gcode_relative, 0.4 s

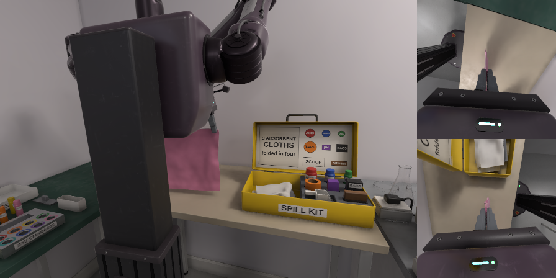R 349 -75 287, 1 -20 -98, -100 -7 0, 3. L 333 161 286, 0 0 -100, 100 7 0, 3. Base. Camera -511 -298 450, 94 27 -22, 27 -96 -5

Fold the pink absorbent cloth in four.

T1 G91 G1 X24.9 Y1.7 Z-28.0 A0.0 B-0.5 C-0.1 S0.0
T2 G91 G1 X21.3 Y2.0 Z-31.0 A0.0 B0.1 C0.1 S0.0
